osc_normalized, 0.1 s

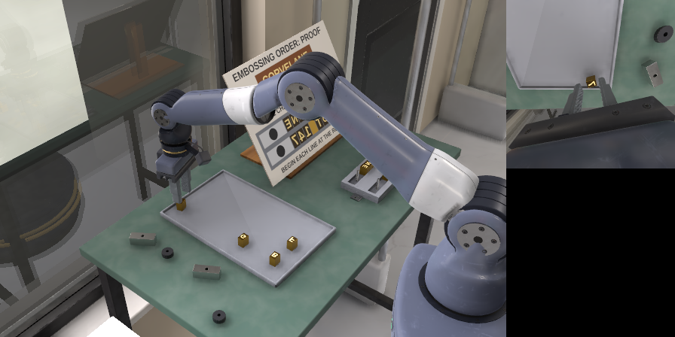R 684 -131 56, 0 0 -100, 10 99 0, 32. Base. Camera 212 780 874, 25 -76 -60, -95 -30 -2

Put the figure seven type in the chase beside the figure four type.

[-0.003, 0.004, -0.024, 0.000, 0.002, -0.014, 0.41, 0.000, 0.000, 0.000]
